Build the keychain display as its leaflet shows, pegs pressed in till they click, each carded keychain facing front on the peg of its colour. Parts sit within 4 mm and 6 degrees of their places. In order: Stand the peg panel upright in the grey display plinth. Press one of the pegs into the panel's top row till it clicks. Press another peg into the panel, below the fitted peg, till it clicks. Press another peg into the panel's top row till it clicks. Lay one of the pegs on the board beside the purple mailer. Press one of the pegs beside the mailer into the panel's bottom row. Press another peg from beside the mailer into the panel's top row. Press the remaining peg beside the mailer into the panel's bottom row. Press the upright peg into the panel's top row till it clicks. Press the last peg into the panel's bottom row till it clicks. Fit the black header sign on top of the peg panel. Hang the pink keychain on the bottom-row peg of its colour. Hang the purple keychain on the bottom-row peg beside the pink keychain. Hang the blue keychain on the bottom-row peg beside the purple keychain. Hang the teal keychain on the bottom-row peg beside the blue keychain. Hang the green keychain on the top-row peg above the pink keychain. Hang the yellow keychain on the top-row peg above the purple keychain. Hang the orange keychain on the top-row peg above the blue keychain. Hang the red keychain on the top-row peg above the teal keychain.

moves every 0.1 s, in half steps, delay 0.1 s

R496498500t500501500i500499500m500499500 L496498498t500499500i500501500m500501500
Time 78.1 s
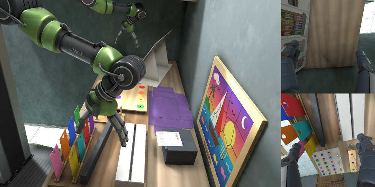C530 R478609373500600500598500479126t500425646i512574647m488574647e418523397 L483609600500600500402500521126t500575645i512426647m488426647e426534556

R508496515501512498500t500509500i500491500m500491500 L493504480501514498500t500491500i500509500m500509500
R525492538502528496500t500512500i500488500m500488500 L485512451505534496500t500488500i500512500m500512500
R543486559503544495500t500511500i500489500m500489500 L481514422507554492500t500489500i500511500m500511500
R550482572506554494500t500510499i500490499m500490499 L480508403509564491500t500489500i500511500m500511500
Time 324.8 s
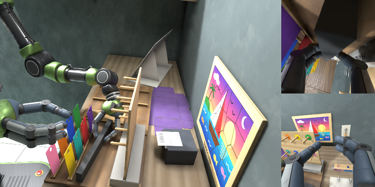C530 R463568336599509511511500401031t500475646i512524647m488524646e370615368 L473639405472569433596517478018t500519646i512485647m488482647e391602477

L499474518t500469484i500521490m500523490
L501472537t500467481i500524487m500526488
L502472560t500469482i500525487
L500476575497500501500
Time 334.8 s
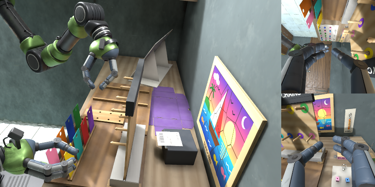C530 R464601342599509511511500401022t500480645i512519647m488519646e359618384 L469579392492577437599501488013t500515644i512485646m488486646e399590463

L395616430514498483500t500502501i500500501m500498501
L395616430514500483500m500495502
L394616431514500483500
L400610437513500484500
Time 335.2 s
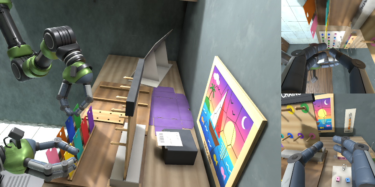C530 R464601342599509511511500401022t500480645i512519647m488519646e359618384 L453597380500583444599492489008t500513644i512487646m488488646e382601461

L426580456508500489500
L457544475506500494500i500499500
hold
L494504499
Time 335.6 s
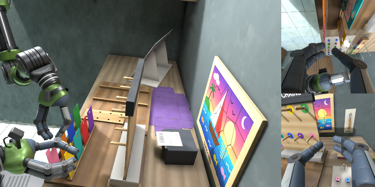C530 R464601342599509511511500401022t500480645i512519647m488519646e359618384 L441612372506586449598486488014t500516645i512485647m488485647e371606462

hold
hold
L493504512
L491512520499498502500
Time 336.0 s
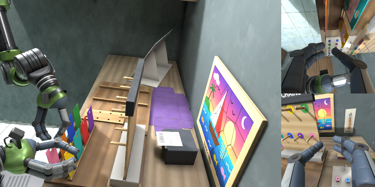C530 R464601342599509511511500401022t500480645i512519647m488519646e359618384 L440613372506586449598486488015t500516645i512485647m488485647e370607462

L491524520
L497534514
L502550505
L504560502
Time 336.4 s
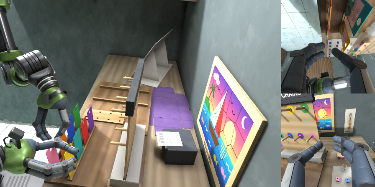C530 R464601342599509511511500401022t500480645i512519647m488519646e359618384 L439616374506586449598487489015t500516645i512485647m488485647e369608464

L503554499
L502542501
L499524502
L499510502
